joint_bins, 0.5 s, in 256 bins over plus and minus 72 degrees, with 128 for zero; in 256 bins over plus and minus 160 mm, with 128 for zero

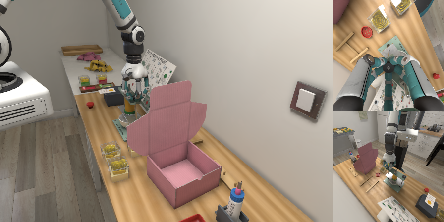R joints -5 32 114 1 34 -66, 536 48 203, 0 0 -100, 32 95 0, 25, tips 0 -20 146, 19 -6 146, 13 16 146, -12 16 145, -19 -6 145. Torso joints 822. Base. Camera 1 -688 606, 62 63 -46, 72 -69 3

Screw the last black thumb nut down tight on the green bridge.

128 128 128 127 128 229 15 128 128 128 128 128 128 128 128 128 128 128 128 128 128 128 128 128 128 128
